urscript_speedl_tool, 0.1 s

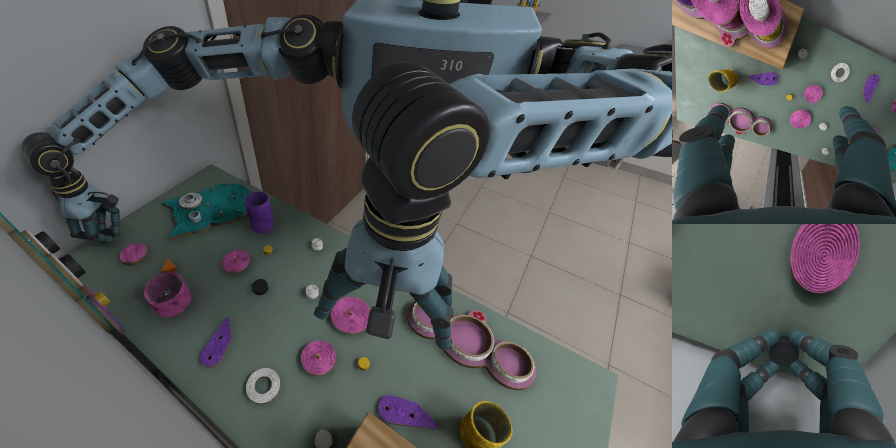R -551 593 551, 0 100 0, -17 0 -99, 8, tips 19 -12 131, 19 12 131, -19 13 131, -19 -13 131. L 51 337 197, 0 100 0, -96 0 26, 112, tips 19 66 131, 19 -66 131, -19 -66 131, -19 66 131. Base. Camera 618, 0 72 70, 100 1 0

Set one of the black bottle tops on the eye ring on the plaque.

speedl(in_tool([0.229, 0.010, -0.056, 0.00, -0.01, -0.43]), a=5) # right
rq_move(255) # right
set_thumb([0.000, 0.000, 0.000]) # right
set_index([0.000, 0.000, 0.000]) # right
set_middle([0.000, 0.000, 0.000]) # right
set_ring([0.000, 0.000, 0.000]) # right
speedl(in_tool([0.000, 0.000, 0.000, 0.00, 0.00, 0.00]), a=5) # left
rq_move(0) # left
set_thumb([0.000, 0.000, 0.000]) # left
set_index([0.000, 0.000, 0.000]) # left
set_middle([0.000, 0.000, 0.000]) # left
set_ring([0.000, 0.000, 0.000]) # left
set_base([0.000, 0.000, 0.00])
